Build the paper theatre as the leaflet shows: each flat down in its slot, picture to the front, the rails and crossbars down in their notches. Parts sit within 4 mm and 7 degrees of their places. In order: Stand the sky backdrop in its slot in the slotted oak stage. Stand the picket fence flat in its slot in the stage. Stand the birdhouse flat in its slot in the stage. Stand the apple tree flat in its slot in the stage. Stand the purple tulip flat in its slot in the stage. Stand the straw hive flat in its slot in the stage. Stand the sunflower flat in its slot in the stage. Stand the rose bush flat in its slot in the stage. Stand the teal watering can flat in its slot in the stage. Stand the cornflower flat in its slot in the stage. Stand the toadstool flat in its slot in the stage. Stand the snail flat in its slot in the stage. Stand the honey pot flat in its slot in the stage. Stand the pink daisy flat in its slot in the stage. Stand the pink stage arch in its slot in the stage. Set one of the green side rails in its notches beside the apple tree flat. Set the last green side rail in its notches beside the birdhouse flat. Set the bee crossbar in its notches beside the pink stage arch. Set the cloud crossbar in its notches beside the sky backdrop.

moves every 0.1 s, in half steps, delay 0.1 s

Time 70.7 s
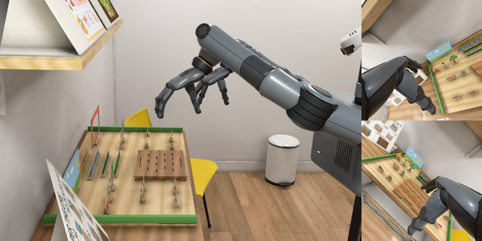C519 R532610629499600500403499475096t517487622i529606624m506607625r482607621e624605676 L501594544500600500597500524096t517513622i529394623m506393625r482393621e579570482

hold
R500496500 L500496500
R500488500e500488500 L500488500e500488500
R500478500e500476500 L500478500e500476500
R501468499e503466500 L501466499e500466497
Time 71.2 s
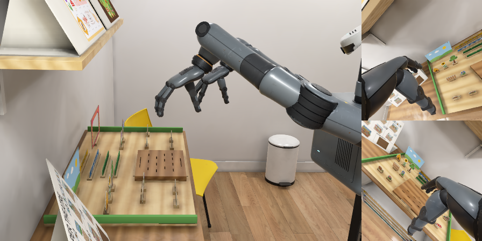C519 R532608629499600500403499475096t517487622i529606624m506607625r482607621e624604676 L501592544500600500597500524096t517513622i529394623m506393625r482393621e579569482

R501458499e500458500 L501456499e500458500
R501448499e497454500 L501448499e501452501
R501446501e496454499 L500448500e501454504
R500452500e497458500 L500454500e501458501
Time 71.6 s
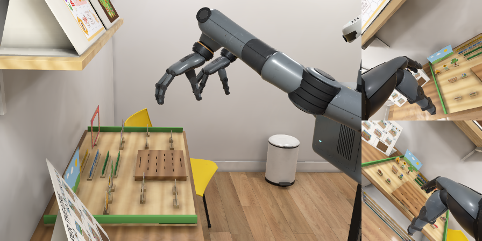C519 R532598629499600500403499475096t517487622i529606624m506607625r482607621e624595676 L502582544500600500597500524096t517513622i529394623m506393625r482393621e579560482

R500458500e497460500 L500460500e500460500
R500460500e500460500 L500460500e500460500
R500462500e501460501 L500460500e500460500
R500460500e500460500 L501460499e500460500
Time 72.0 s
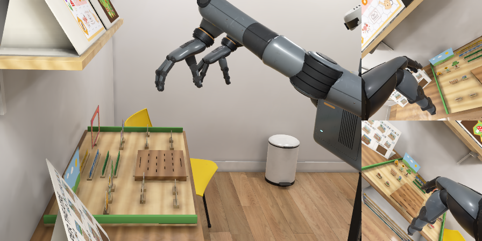C519 R532589629499600500403499475096t517487622i529606624m506607625r482607621e624586676 L501572544500600500597500524096t517513622i529394623m506393625r482393621e579551482

R500460500e500460500 L501460499e500462500
R501462499e500462500 L500464500e500464500
R501464499e500464500 L500464500e499464499
R500460500e500460500 L500460500e500458500
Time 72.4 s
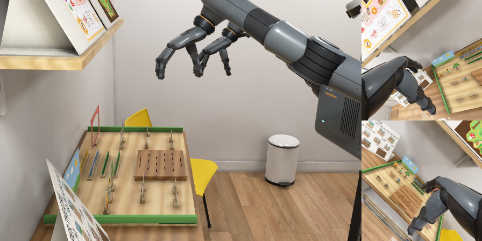C519 R532580629499600500403499475096t517487622i529606624m506607625r482607621e624577676 L501564544500600500597500524096t517513622i529394623m506393625r482393621e579543482

R500458500e500458500 L500458500e500458500
R500458500e500458500 L501458499e500458500
R500460500e500460500 L501460499e499460499
R500458500e500458500 L500458500e500458500
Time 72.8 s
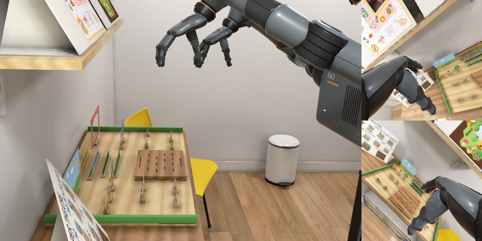C519 R532571629499600500403499475096t517487622i529606624m506607625r482607621e624569676 L502555544500600500597500524096t517513622i529394623m506393625r482393621e579534482

R501460499e500458500 L500460500e500458500
R501462499e503460500 L500462500e499460499
R500470500e506462500 L500470500e499464496
R500480500e506474500 L500482500e500476497
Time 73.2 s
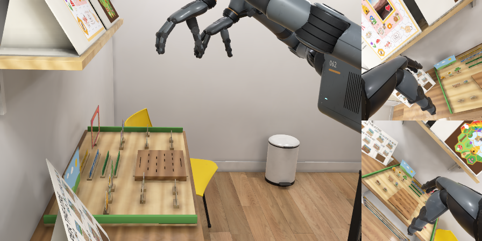C519 R532563629499600500403499475096t517487622i529606624m506607625r482607621e624560676 L501547544500600500597500524096t517513622i529394623m506393625r482393621e579525482

L501492499
hold
hold
hold
